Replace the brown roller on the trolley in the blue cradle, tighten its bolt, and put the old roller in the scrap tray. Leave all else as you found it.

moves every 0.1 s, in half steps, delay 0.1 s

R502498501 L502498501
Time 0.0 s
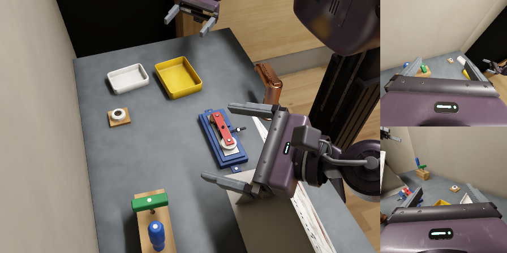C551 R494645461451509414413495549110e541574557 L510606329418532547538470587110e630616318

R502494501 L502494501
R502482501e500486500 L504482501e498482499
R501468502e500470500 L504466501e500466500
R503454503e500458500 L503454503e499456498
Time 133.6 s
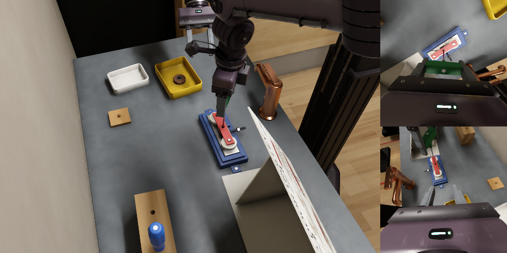C551 R507651437507566425400500491044e539605554 L521654394500600500515500599075e559555338

L504500503500390498500
L502500502502390498500e500514500
L502500500502390500500
L504498503502390500500
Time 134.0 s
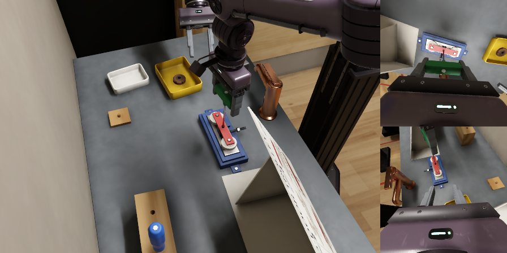C551 R507651437507566425400500491044e539606554 L521654394500600500437500578075e560559337

L502498502502390500500e497496504
L502498500500390498500
Re497502493 L502498500500390498500e496502501
L502500500500390500500e498502502
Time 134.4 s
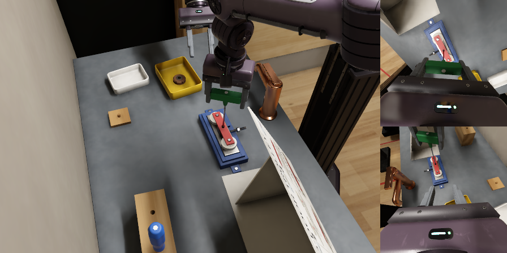C551 R507651437507566425400500491044e539606554 L521654394500600500400500506075e560559337

L502500500502390500500e497492504
L502498500502390500500
L502498500500390500500
Re496500499 L502498500500390500500e498500502
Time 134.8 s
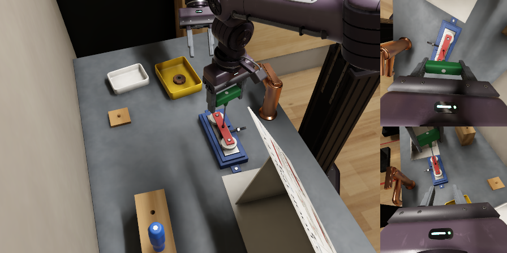C551 R507651437507566425400500491044e539606554 L521654394500600500429500430075e560560337

L502500500502396500500e497490504
L502502500500422500500
L504504501500458500500
L502504500500522500500
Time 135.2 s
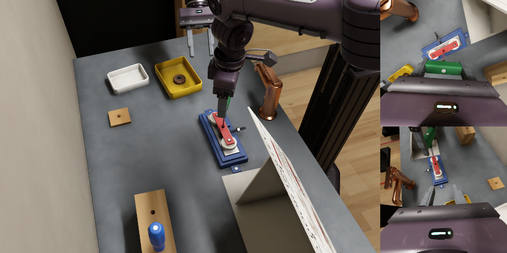C551 R507651437507566425400500491044e539606554 L521655394500600500477500403075e560559337

L502504500500580500500e493486505
L502504500500606500500
L502502502500612500500
L502502502500612500500e493488507
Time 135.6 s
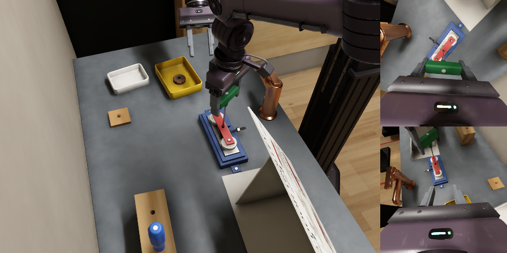C551 R507651437507566425400500491044e539605554 L521655394500600500428500430075e559557338

L504500503500612500500
L504500503502612500500
L504500503502612500500
L504500503500610500500
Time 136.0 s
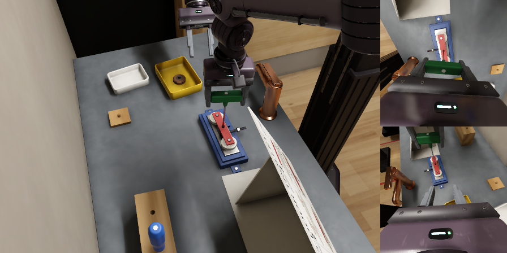C551 R507651437507566425400500491044e539606554 L521655394500600500402500518075e558553339

L504500503500610500500
L504500501500610498500e495484505
L504500501502610498500
L504500501502610500500e495480509
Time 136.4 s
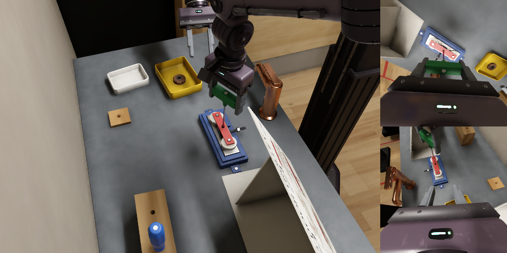C551 R507651437507566425400500491044e539606554 L521655394500600500447500585075e558550340

L506500503500610500500
L506500503500610500500
L504500501500610498500
L504500501500610498500e498502502
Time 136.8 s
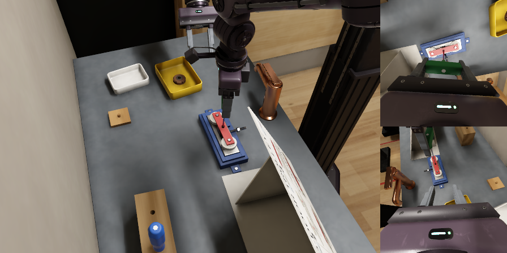C551 R507651437507566425400500491044e539606554 L521655394499600499517501599075e557547342

L504500501500610498500e503520492
L504500499502610498500
L504500499502610498500
L504500501500610498500
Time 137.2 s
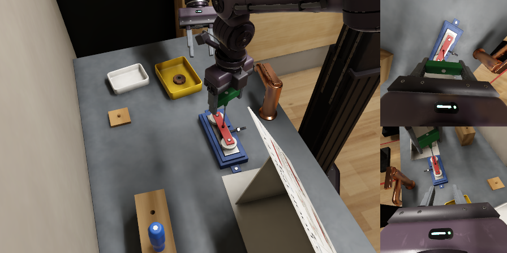C551 R507651437507566425400500491044e539606554 L521655394500600500584500554075e557548341

L504500501500610498500
L502502500500608498500
L502502500500610498500
L502504500500610498500
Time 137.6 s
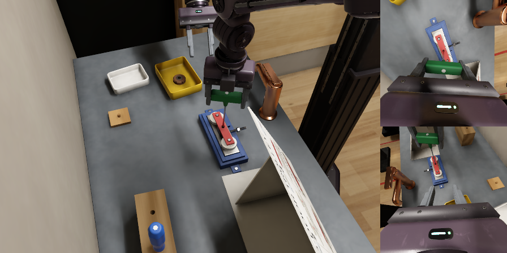C551 R507651437507566425400500491044e539606554 L521655393500600500593500464075e556543343

L504504501500602500500
L504504501500564500500
hold
hold
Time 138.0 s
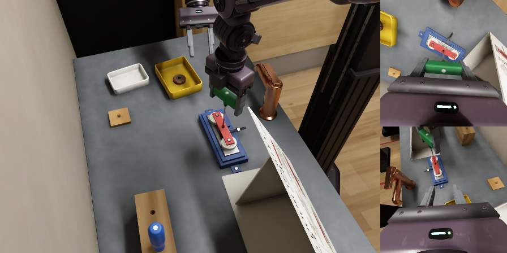C551 R507651437507566425400500491044e539606554 L521655393500600500565500424075e556541344

hold
L504500501500490498500
L504496501500478498500
L504496501500466498500
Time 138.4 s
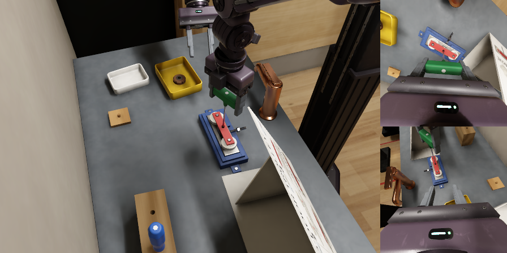C551 R507651437507566425400500491044e539606554 L521655393500600500571500429075e556541344

L504496501500452500500
L504496501500426500500
L504496501502404500500
L504498501502394500500
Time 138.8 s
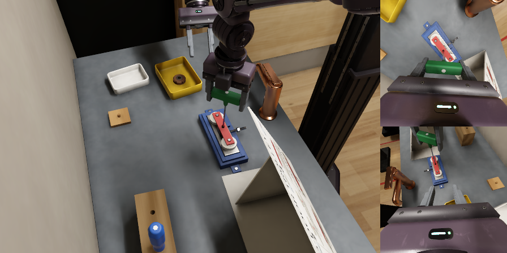C551 R507651437507566425400500491044e539606554 L521654394500600500597500475075e557545342

L504498501502390498500e501516496
L504500501502390498500
L504500503500390498500
L504498503500390498500
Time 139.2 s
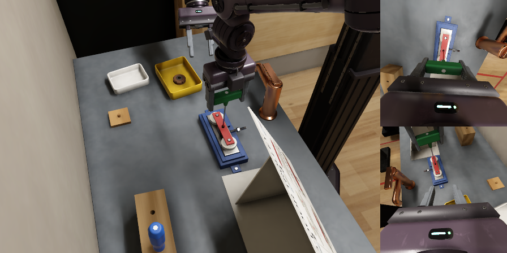C551 R507651437507566425400500491044e539606554 L521654394500600500584500555075e558549340

L504498503500390500500
L504498503502390500500e500516498
L504498503502390500500
L504500503502390498500
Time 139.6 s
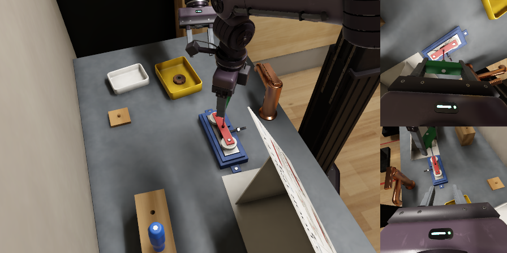C551 R507651437507566425400500491044e539605554 L521654394500600500515500599075e558553339

L502500502502390498500
L502500502502390498500e500516500
L502498502500390498500
L504498503500390500500
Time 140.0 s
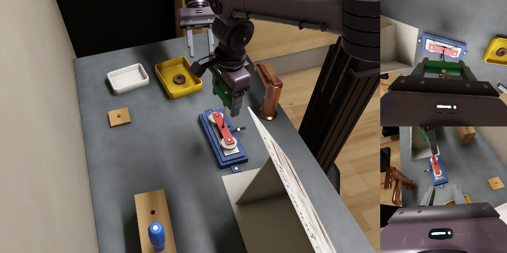C551 R507652437507566425400500491044e539606554 L521654394500600500437500578075e559556338

L504498503502390500500
L502498500502390500500e502514498
L502498500502390498500
Re499502496 L502500500502390498500e495494503
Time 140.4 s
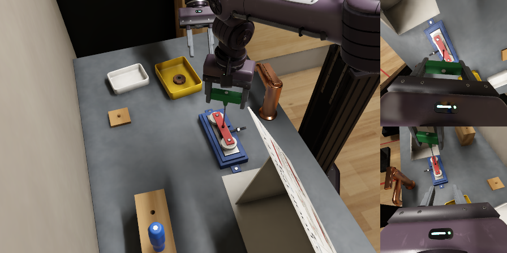C551 R507651437507566425400500491044e539605554 L521654394500600500400500506075e560560337

L502500500500390500500
L502500500500390500500e497504504
L502498500500390500500e498502502
L502498500500390500500e495492503
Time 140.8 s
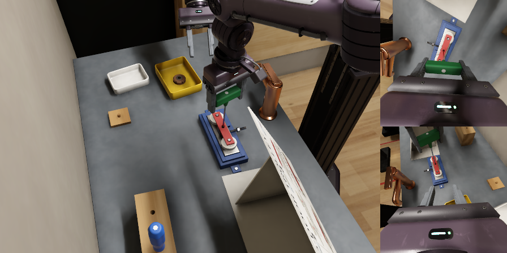C551 R507651437507566425400500491044e539606554 L521654394500600500429500430075e560559337

L502500500500396500500
L502502500502422500500
Re496504497 L504506499502458500500e500504500
L502504500500522500500
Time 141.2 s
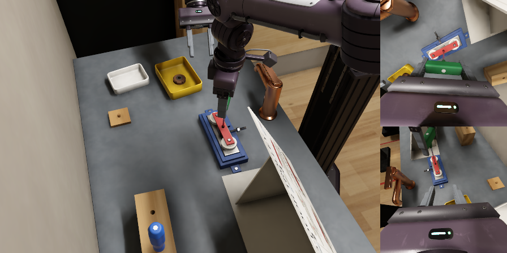C551 R507651437507566425400500491044e539605554 L521655394500600500479500402075e560559337

L502504502500580500500
L502504502500606500500
L504504503500612500500e491486509
L504502503500614500500
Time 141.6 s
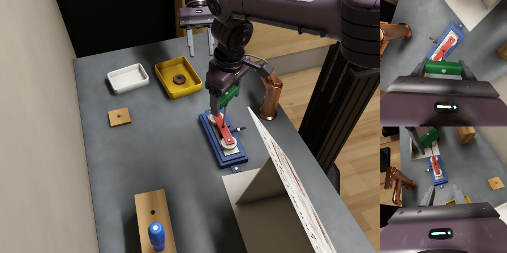C551 R507651437507566425400500491044e539605554 L521655394500600500429500430075e559558338

L504500503502614500500
L504500501502612500500
L504500503500612500500
L504500503500610500500
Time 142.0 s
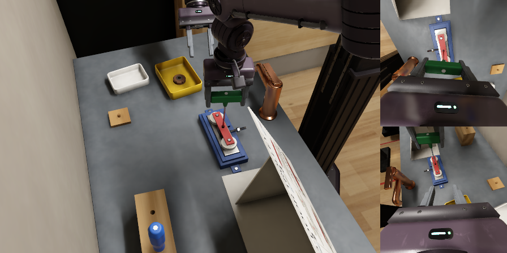C551 R507651437507566425400500491044e539605554 L521655394500600500402500518075e558554339

L504500503500610500500
L504500501502610498500e495482507
L504500501502610498500
L504500503500610500500
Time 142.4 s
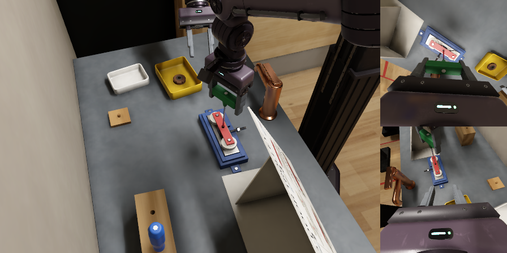C551 R507651437507566425400500491044e539606554 L521655394500600500438500579075e558552340

L506500503500610500500e493482509
L504500501500610500500
L504500501502610498500e500500500
L504500501500610498500
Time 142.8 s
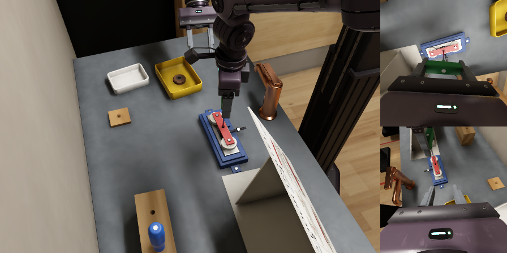C551 R507651437507566425400500491044e539606554 L521655394500600500527500596075e557548341

L504500501500610498500
L504500501502610498500e497498504
L504500501502610498500e503512496
L504500501500608498500
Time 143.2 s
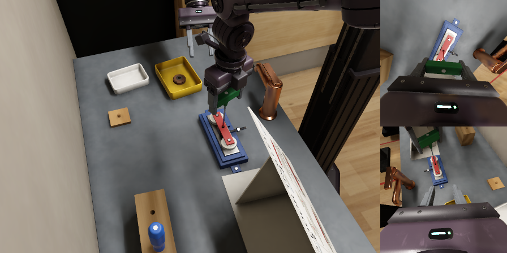C551 R507651437507566425400500491044e539606554 L521655394500600500590500545075e557548341

L504500501500608498500
L504502501500610498500e498510498
L504502501500610498500
L502504498502610498500
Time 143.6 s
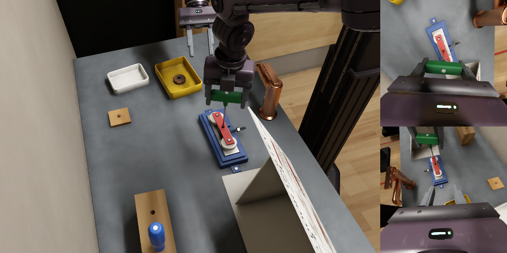C551 R507651437507566425400500491044e539606554 L521655394500600499597500474075e557548341

L502504500502602498500
L504504501500564500500
hold
L502504500500504498500
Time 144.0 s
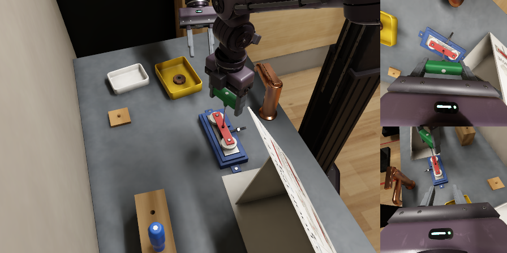C551 R507651437507566425400500491044e539606554 L521655393499600500565500424075e557546342

hold
hold
L504500501500488500500
L504496501500474500500
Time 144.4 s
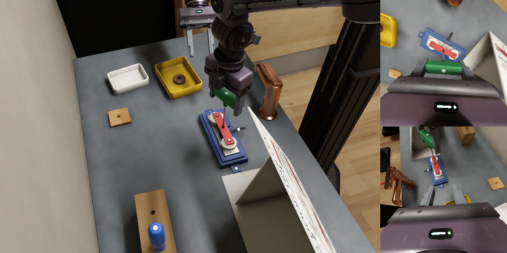C551 R507651437507566425400500491044e539606554 L521655394500600500567500426075e556546342

L504496501502444500500
L504496501502414500500
L504496501500396500500
L504498501500392498500e498516500
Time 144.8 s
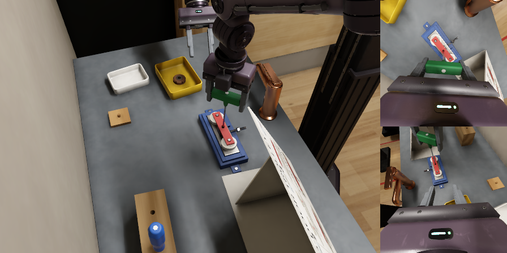C551 R507651437507566425400500491044e539606554 L521655394500600500597500475075e558549340

L504498501502390498500
L504498501500390500500
L504498503500390500500
L504500503500390498500e501516496
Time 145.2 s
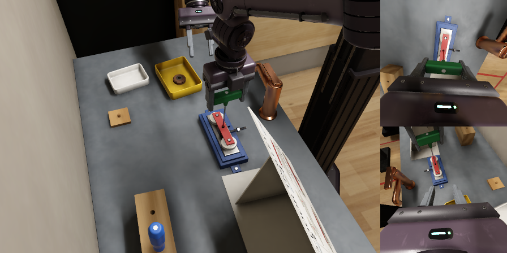C551 R507651437507566425400500491044e539606554 L521655394500600500584500555075e559553339

L504500503502390500500
L504498503502390500500
L504498503502390498500e498512502
L504498503502390498500
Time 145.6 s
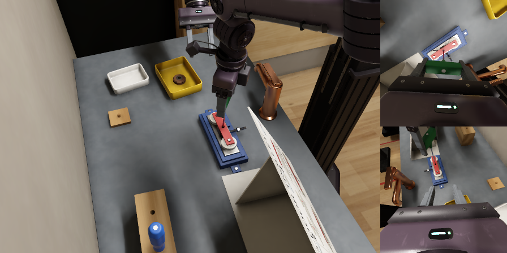C551 R507651437507566425400500491044e539606554 L521655394500600500526500597075e560556338

L504498503500390498500
L502500502500390498500
L502500502502390498500
Re496502497 L502500502502390500500e498494502
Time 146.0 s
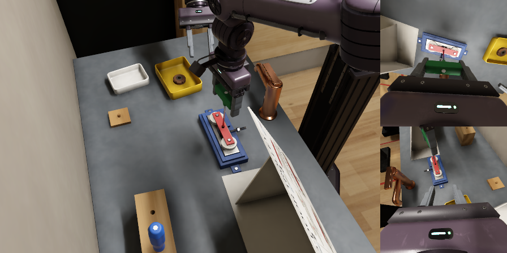C551 R507651437507566425400500491044e539606554 L521655394500600500437500578075e560560337

L502498502502390500500
L502498502500390500500e498504502
Re496500497 L502498500500390500500e498504502
L502498500502396500500e497492504
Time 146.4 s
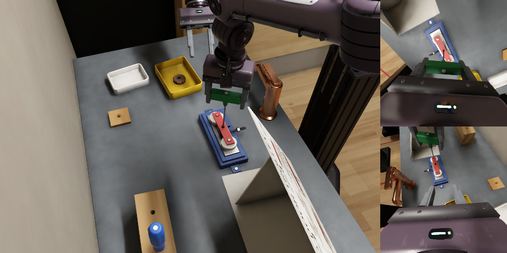C551 R507651437507566425400500491044e539606554 L521655394500600499401500516075e560559337

L502502500502420498500
L502506500500458500500
L504504503500520500500
L504504503500576500500e493486505
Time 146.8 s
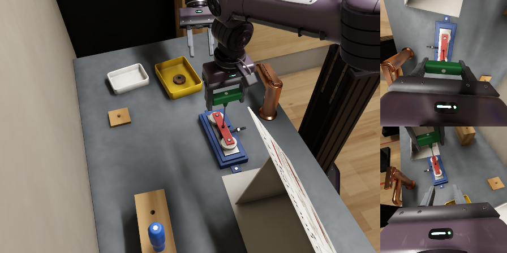C551 R508651437507566425400500491044e539605554 L521655394500600500403500478075e559559338

L504504501502602498500
L504504501502608498500
L504502503500608500500
L506500503500608500500e493484507
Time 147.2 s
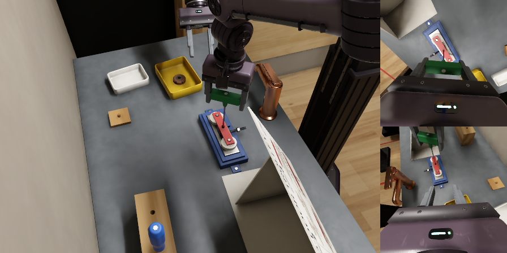C551 R507651437507566425400500491044e539605554 L521655394500600500410500543075e559556338

L504500501502608500500
L504500501502606500500
L504500503500606500500
L504500503500606500500
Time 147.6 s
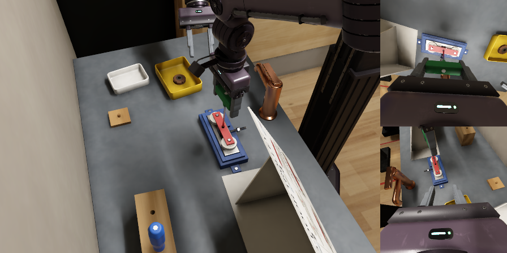C551 R507651437507566425400500491044e539605554 L521655394500600500478500598075e558552339

L504500501500604498500
L504500501500604498500
L504500501502604498500
L504500501502604498500e495480509
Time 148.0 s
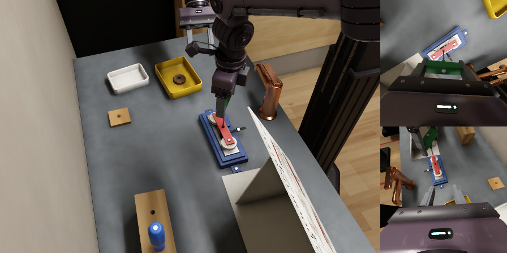C551 R507651437507566425400500491044e539605554 L521655394500600500554500584075e557550340

L504500501500604500500
L504500501500606500500e498504502
L504500501500606498500
L502500500500604498500e498504500
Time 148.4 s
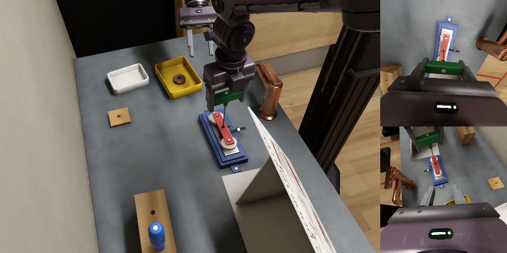C551 R507651437507566425400500491044e538605554 L521655394500600500598500520075e557548341

L502502500500604498500
L502504500500604498500
L504504501500604498500
L504504501500598498500
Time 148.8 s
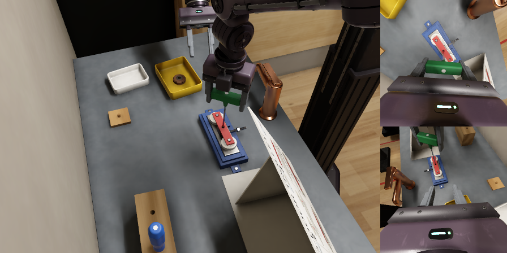C551 R508651437507566425400500491044e539605554 L521655394500600500588500453075e557547342

L504504501502562498500
hold
L504504501
L504504501500500500500
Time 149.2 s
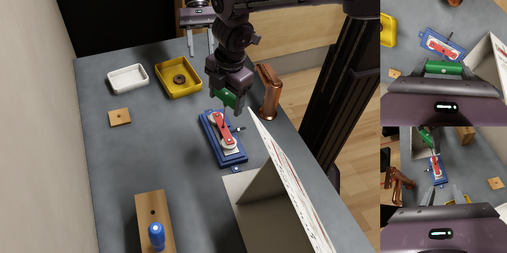C551 R507651437507566425400500491044e539605554 L521655393500600500565500424075e556545342

hold
hold
L504500501500488498500e495496505
L504496501500478498500
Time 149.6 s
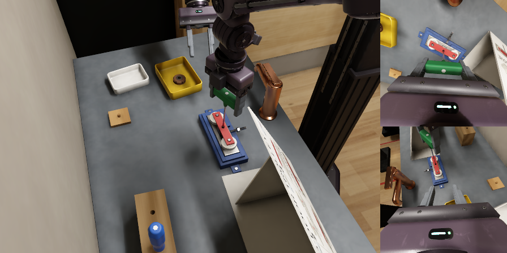C551 R507651437507566425400500491044e538605554 L521655393500600500565500424075e556545342

L504496501500466498500
L504496501502452500500
L504496501500426500500
L504496501500404500500
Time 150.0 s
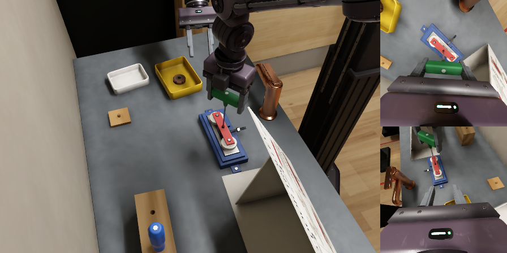C551 R507651437507566425400500491044e538605554 L521655394500600500586500449075e557545342

L504498501502394498500
L504500501502390498500e503518494
L504500501500390498500
L504498503500390500500
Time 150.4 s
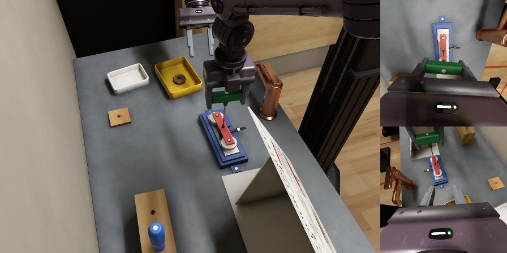C551 R507651437507566425400500491044e539606554 L521655394500600500593500536075e558550340

L504498503500390500500
L504498503500390500500e501516496
L504500503502390498500
L504500503502390498500
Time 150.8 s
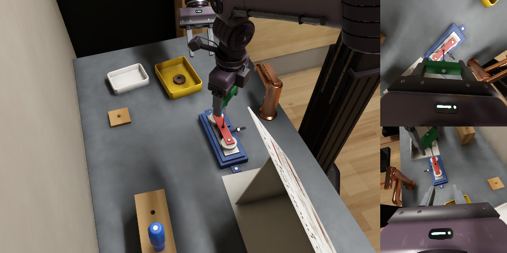C551 R507651437507566425400500491044e539605554 L521655394500600500536500593075e559554338

L504498503502390500500e500512500
L504498503502390500500
L502498502500390498500
L502498502500390498500
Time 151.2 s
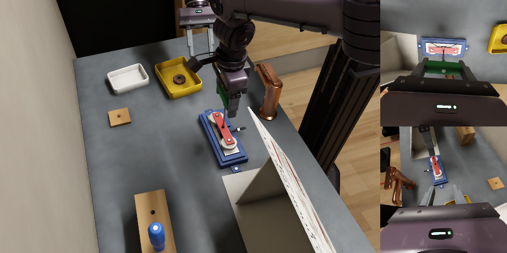C551 R507651437507566425400500491044e539605554 L521655394500600500455500589075e559558338

L502500502502390498500
Re496502497 L502500500502390500500e500508500
L502498500502390500500e497490504
L502498500500390500500
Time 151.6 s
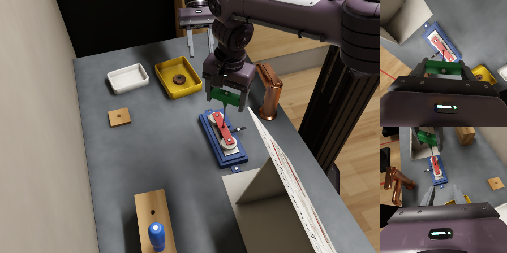C551 R507651437507566425400500491044e538605554 L521655394500600500404500526075e560559337

Re499502496 L502498502500390500500e498506502
L502500500500390500500e497498504
L502498500502390498500e497492504
L502498500502390500500
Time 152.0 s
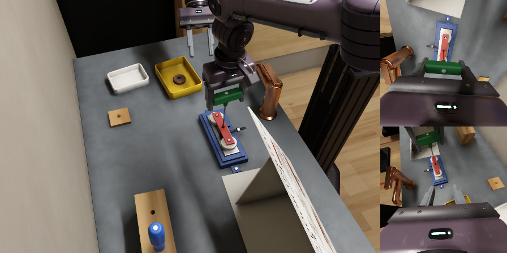C551 R507651437507566425400500491044e539605554 L521655394500600500416500446075e560558337

L502498500500390500500
Re498500498 L502498500500396500500e495496503
L502502500502420500500e495488505
L504506501500458500500
